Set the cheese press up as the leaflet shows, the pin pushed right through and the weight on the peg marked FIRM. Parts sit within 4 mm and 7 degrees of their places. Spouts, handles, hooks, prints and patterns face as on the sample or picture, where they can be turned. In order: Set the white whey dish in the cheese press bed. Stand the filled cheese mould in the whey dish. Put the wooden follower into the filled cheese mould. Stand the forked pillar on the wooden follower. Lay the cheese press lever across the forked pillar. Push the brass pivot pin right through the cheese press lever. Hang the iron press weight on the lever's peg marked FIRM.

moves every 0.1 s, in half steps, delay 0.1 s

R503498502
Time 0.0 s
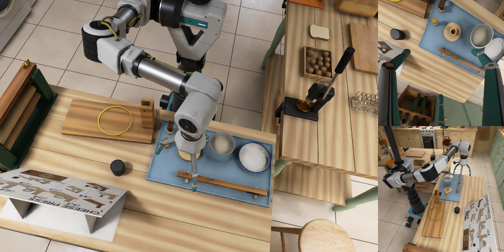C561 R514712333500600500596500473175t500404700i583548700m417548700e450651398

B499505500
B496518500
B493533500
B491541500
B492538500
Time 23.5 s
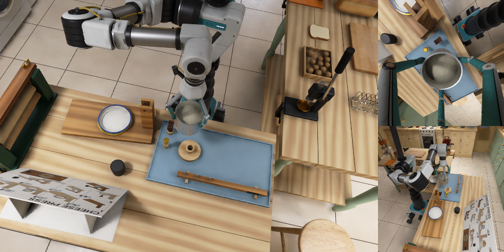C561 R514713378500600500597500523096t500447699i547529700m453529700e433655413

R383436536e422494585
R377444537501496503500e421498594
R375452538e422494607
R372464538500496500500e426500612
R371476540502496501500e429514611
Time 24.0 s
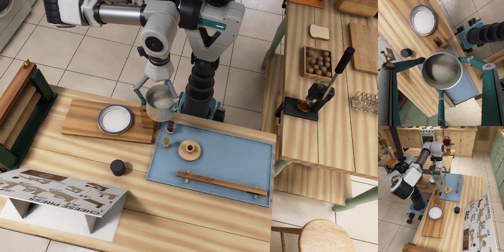C561 R485701386500600500597500526096t500447699i547529700m453529700e413653437

R371494540502496501500e433534605
R369512539501496503500e437550602
R375532538e442560603
R383552536501496503500e449562603
R398572532
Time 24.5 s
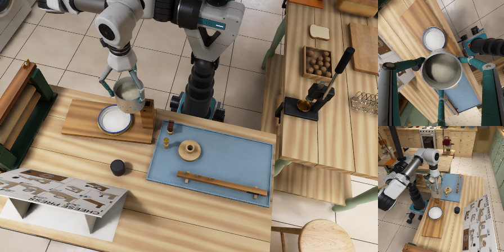C561 R458705393500600500596500529096t500447699i547529700m453529700e401662458

R413592528
R431606523500498500500
R446618519
R464618514
R479612510
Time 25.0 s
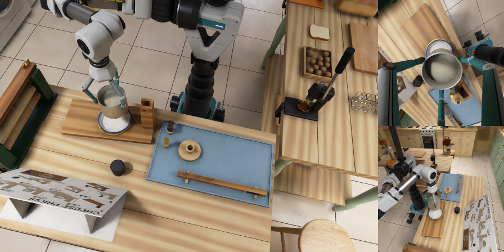C561 R443728398501600500595499530096t500447699i547529700m453529700e395675473

R488592507
R495568504
R498542503499500502500
hold
hold
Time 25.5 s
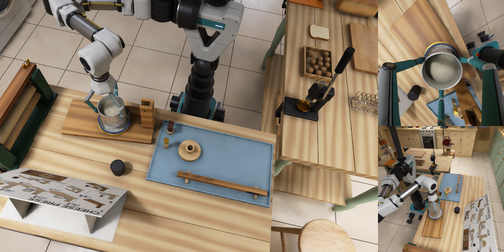C561 R440743398500600500595500530096t500447699i547529700m453529700e394681476

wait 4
R504492501
hold
hold
R500502500
R497512501e498498513
R497524501e498502513
R499526502
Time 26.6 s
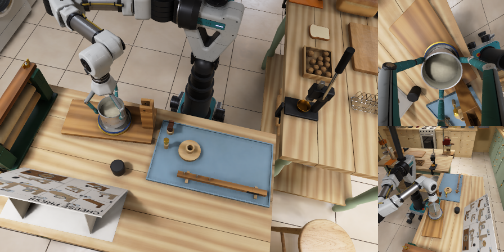C561 R440745398500600500595500530096t500447699i547529700m453529700e394681477

R503522502
R503514502
R503508502
R503504502
hold
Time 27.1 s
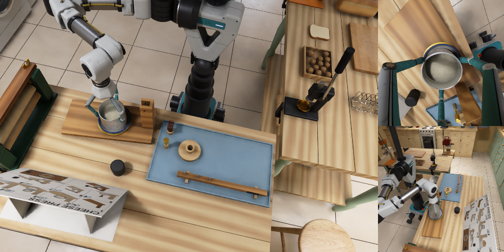C561 R440750398500600500595500530096t500447699i547529700m453529700e394682477

hold
hold
R502498501
R502500501500500500500
R503502502
R502494501
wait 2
R503494502
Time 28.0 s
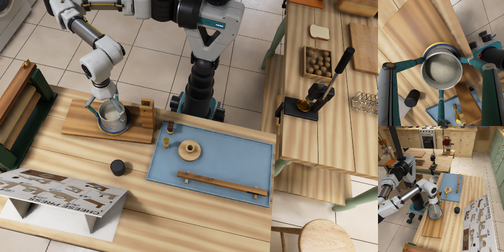C561 R440750398500600500595500530096t500447699i547529700m453529700e394682477

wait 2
Rt500529497i462474492m539477492
R503496502t500514499i481487498m519489498
Rt500500499i500501500m499500500
R502494501t500499500i501501500
R503490499t500499500i501501500m499501500
R503482499t500499500i501501500m499501500
R504474501t500498500i502501500m498501500
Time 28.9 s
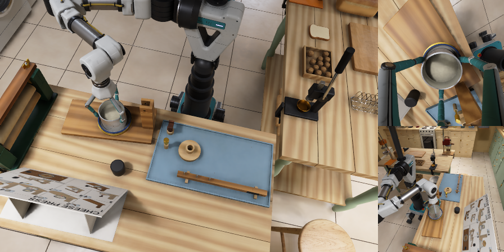C561 R440750398500600500595500530101t500444699i549530700m450530700e394682477

R503462502t500497500i502501500m497501500
R503454502t500498500m499500500
R503454502t500498501i500499500
R503462502
R503476502m500499500
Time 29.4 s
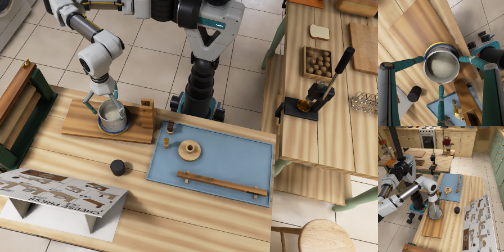C561 R440743398500600500595500530106t500441699i551531700m449531700e394680477

Ri500499500
hold
hold
hold
R511484498t500506500i496497500m505497500
R522470493t500511500i491495500m510494500
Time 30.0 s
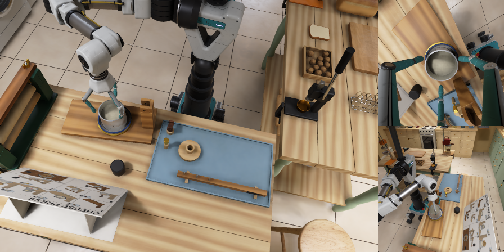C561 R440740398500600500595500530107t500440700i552530700m448530700e394679476

R538448487t500512500i490494500m510494500
R552432480t500512500i490494500m510494500
R571420474t500512500i490494500m510494500e515458433
R590416465t500512500i490494500m510494500
R608424460t500511500i489494500m511494500
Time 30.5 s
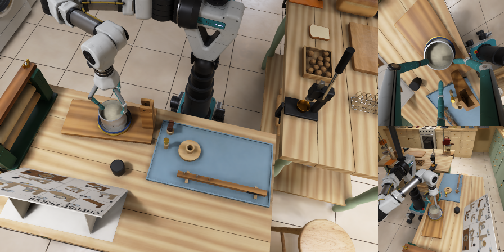C561 R449729394500600500595500530067t500461700i536520700m465520700e397672464

R620436456t500505500i495497500m505498500
R627458453t500504500i495497500m505497500e546456394
R630476451t500504499i495497499m505497499
R632498450t500511498i487493497m512493497
R632514450t500499500i499500500m499500500
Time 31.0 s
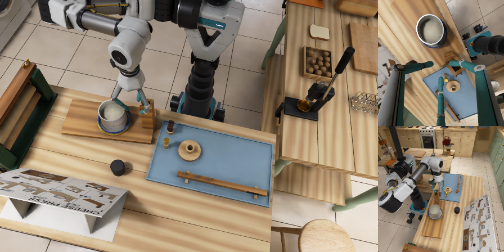C561 R473719385500600500595500530043t500472699i524514699m476514699e408663440

R628532452t500496501m496502501
R625546452i506503501e566506404
R620558456e571512411
R615568455
R609578458
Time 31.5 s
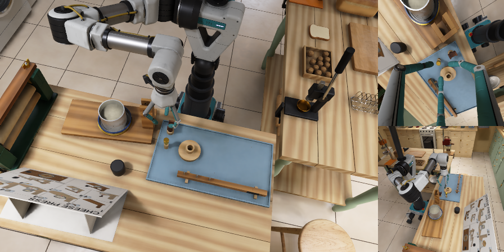C561 R497725375499600501595500530046t500471700i525514699m475514699e420663422

R602584461
R588584468
R573580475
R553566483
R538548487e524526480
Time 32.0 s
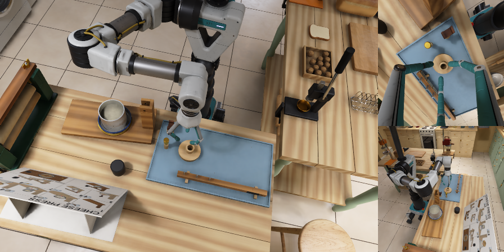C561 R518744367500600501595500530046t500471700i525515699m475514699e436672406

R522526493e511514491
R511512498e504502498
Re496502502
hold
hold
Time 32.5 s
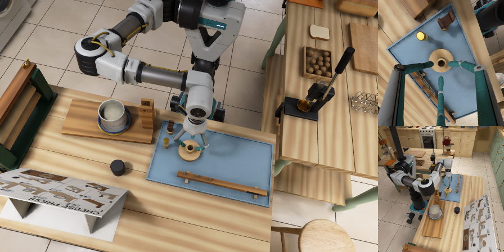C561 R521749365500600500595500530046t500471700i525515699m475514699e438673404

hold
hold
hold
hold
R501498503
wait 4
R504508501
R503520502
R503530502
R503532502
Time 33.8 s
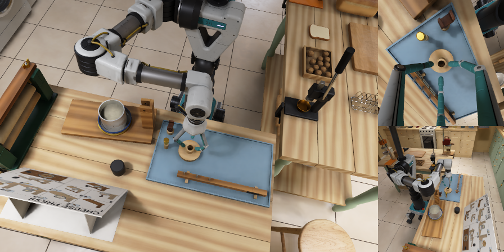C561 R521750365500600500595500530046t500471700i525515699m475514699e438674404

R503534502
R503534502
R503534502
R502534501
R501532503
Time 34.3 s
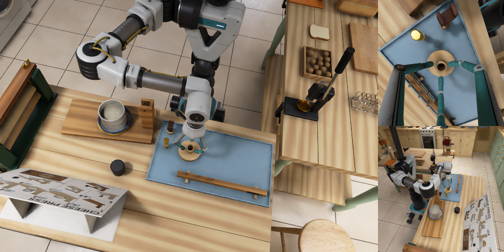C561 R521758366500600500595500530046t500471700i525515699m475514699e438680404

R501530503
R502518501
R503510502
hold
hold
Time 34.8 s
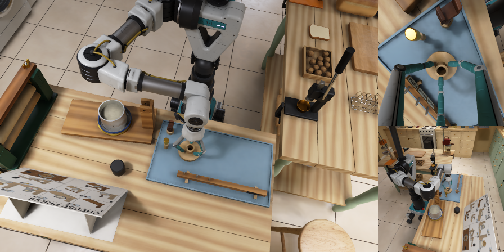C561 R521763366500600500595500530046t500471700i525515699m475514699e438682404

hold
Rt500503500i498499500m502499500
Rt500505500i496498500m504498500
Rt500505500m504498500
Rt500505500i496498500m504498500
Rt500505500i496498500m504498500
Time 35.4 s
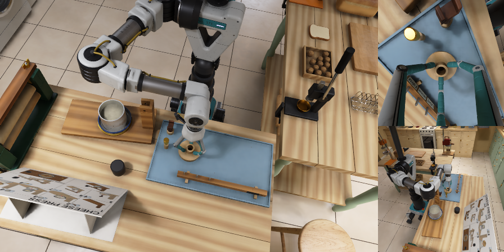C561 R521763366500600500595500530035t500477700i521512699m479512699e438682404

Rt500505500i496498500m504498500
Rt500500499i501500500m504498500
Rt500505498i494496498m506496498
Rt500510497i487492496m512493496
Rm511493496
R502494501
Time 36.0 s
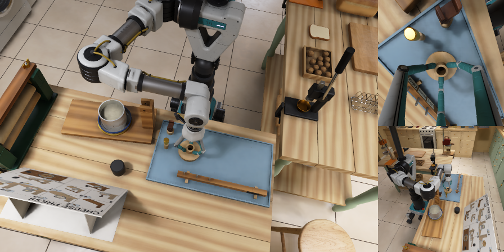C561 R521763366500600500595500530030t500479699i520511699m482511699e438682404

R501482503
R498466503
R492440504
R484416509e484448516
R473392511500498500500t500511497i486493495m513492495
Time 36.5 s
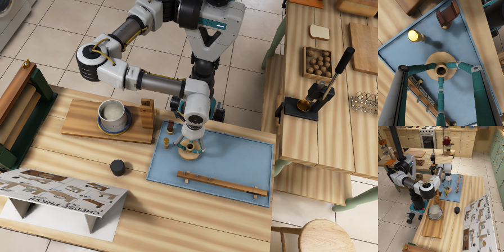C561 R521759366500600500595500530030t500480699i519511699m482511699e437680404

R464378517t500512497i485492495m515491495
R454374522t500513496i483490494m517490494
R444374525502498501500
R434380530502496501500
R424388533
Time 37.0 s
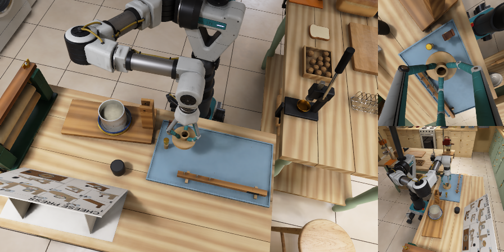C561 R512736369500600500595500531029t500480699i519511699m482511699e431667411

R412400539500496500500e440458573
R403410543499496502500
R393424546499494502500
R387436548502494501500
R381454549502494501500
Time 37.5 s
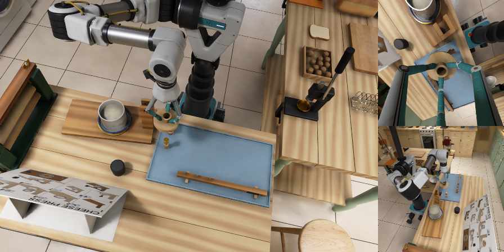C561 R491714377500600499594500535029t500480699i519511699m482511699e415659430

R377470552502494501500e432514606
R376490553
R376508553501496503500
R382530552502494501500
R386548550
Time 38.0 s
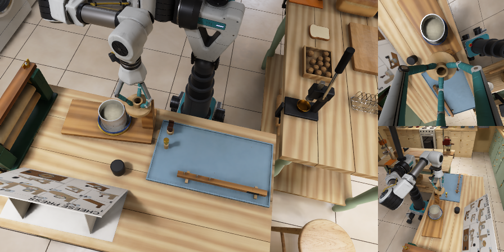C561 R468710387500600500593500538029t500480699i519511699m482511699e404662448

R395566544502494501500
R407580540
R427588532499496502500e479546587
R444586525
R463570518499498502500
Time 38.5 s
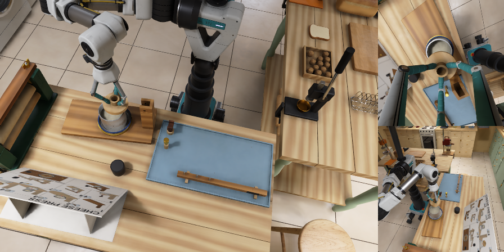C561 R444726396501600500591499541029t500480699i519511699m482511699e395675471

R477552513
R491530506
R498512503
Rt500512497i482492494m518489493
hold
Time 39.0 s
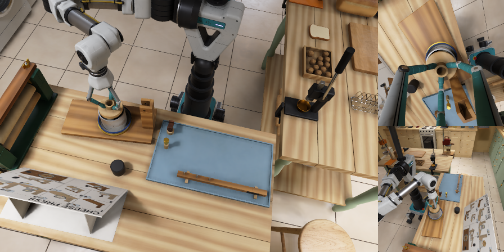C561 R440735398500600500591500542029t500481699i519511699m482511699e394678476

hold
R503500502
R502504501
R501508503
R502510501
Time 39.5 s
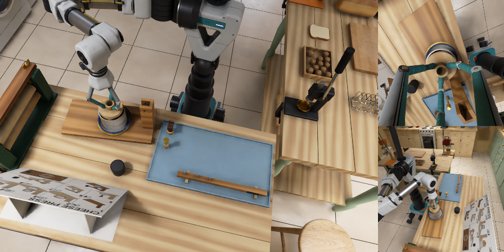C561 R440736398500600500591500542029t500480699i518512699m481511699e394678476

R503510502
R503510502500500500500
R502510501i483490494m518490493
R502510501
R502510501
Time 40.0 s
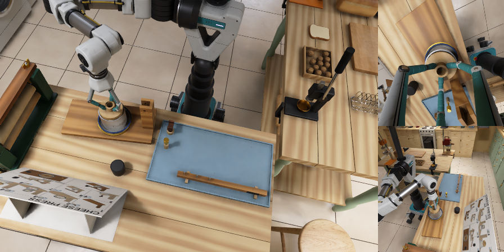C561 R440739398500600500591500542029t500480699i519511699m481511699e394679476

R503510502
R503510502
R504510501
R503510499
R502510501
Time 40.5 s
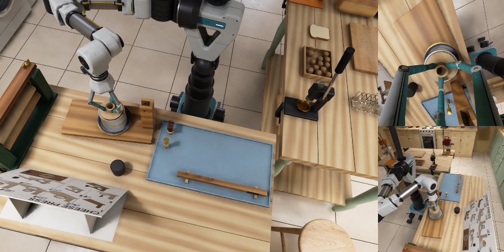C561 R440741398500600500591500542029t500480699i519511699m482511699e394680476

R503510502
R503510502
R503508502
R502506501
hold
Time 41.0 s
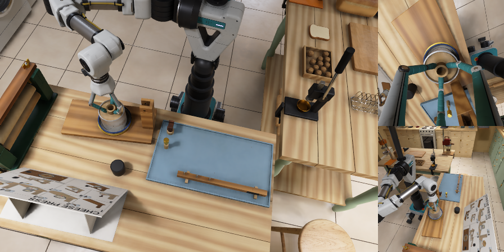C561 R440744398500600500591500542029t500480699i519511699m482511699e394681477

hold
Rt500510497i485493495m515491494
Rt500504499i494497498m506496498
R503496502t500499500i501500500m500500501
R503492502t500499500i501500500m499501500
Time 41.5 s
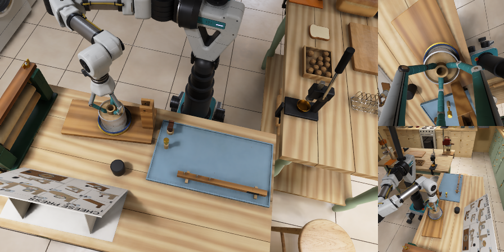C561 R440745398500600500591500542031t500479699i519512699m480511699e394681477

R503480502t500498500i501501500m499501500
R504466501t500498500i502501500m499501499
R514446497500504500500t500495500i504502500m497502500
R528430498500508500500t500492500i506504500m494503500
R552420492500514500500t500493500i505503500
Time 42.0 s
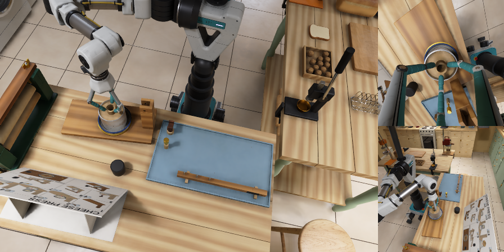C561 R441737398500600500592500540042t500473699i524514699m476514699e394679475

R573416489501520503500e511458442
R594420487501526503500e518450425
R608426484499530504500e526446413
R619436482501532503500m499500500e532448408
R625448481501534503500e542444400
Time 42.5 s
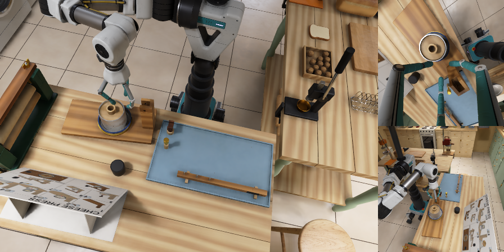C561 R457723395498600500597502525049t500469699i527516699m473515699e397671463

R629462482501536503500
R632478481501538503500
R632500481501538503500
R627522481499536502500
R613550483499532502500
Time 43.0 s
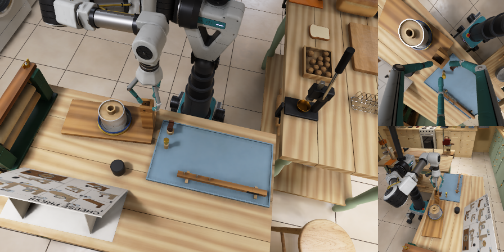C561 R483718391496600501600504499050t500469699i527516699m473515699e408660440

R598574487499528502500e552508424
R577596490499522502500
R558608494500518500500
R538606497500512500500
R524596500
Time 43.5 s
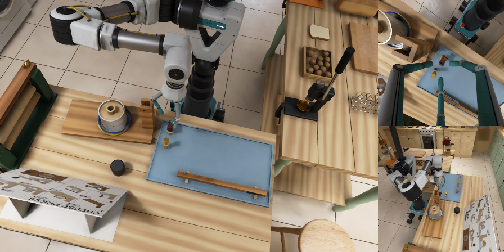C561 R500735388494600502598506482050t500469699i527516699m473515699e420662423

R514576500
R509554501
R504530501
R503514502
hold
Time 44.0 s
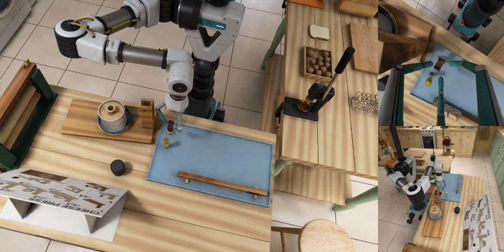C561 R503749388494600502598506480050t500469699i527516699m473515699e421671419

hold
R502498501500502500500
hold
hold
hold
R503508502
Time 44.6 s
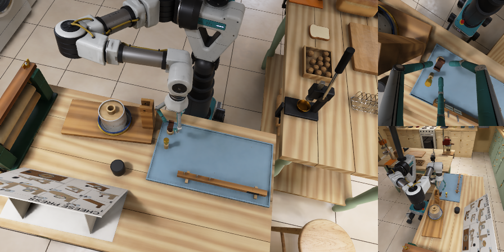C561 R502749388494600502598506479050t500469699i527516699m473515699e421671419

R503518502
R503530502
R503534502
R502534504e496518502
R502530504
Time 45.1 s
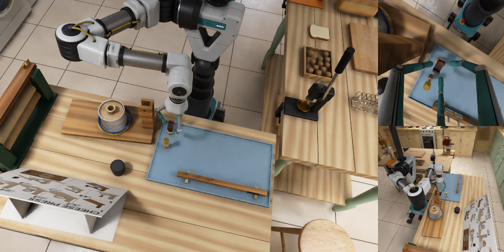C561 R503754388494600502598506479050t500469699i527516699m473515699e421674418

R502520504
hold
hold
R502498501497500501500
hold
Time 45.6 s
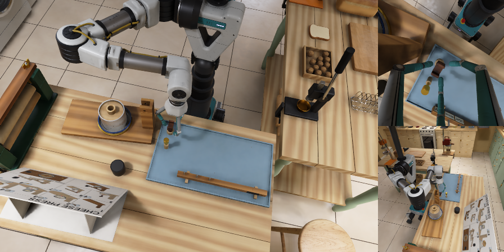C561 R502758388494600502598506479050t500469699i527516699m473515699e421676418

hold
hold
Rt500504500i496498500m504498500
hold
Rt500504500i496498500m504498500
Rt500504500i496498500m504498500
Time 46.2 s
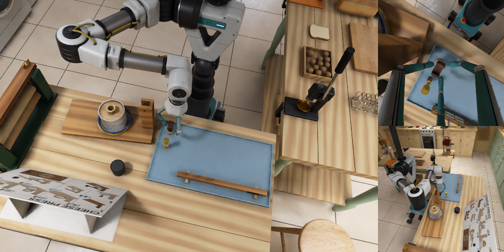C561 R502758388494600501598506479043t500472699i524514699m476514699e421676418

Rt500504500i496498500m504498500
Rt500504500i496498500m504498500
Rt500504500i497498500m504498500
Rt500504500i497497500m504498500
Rt500499500i501500500m504497500
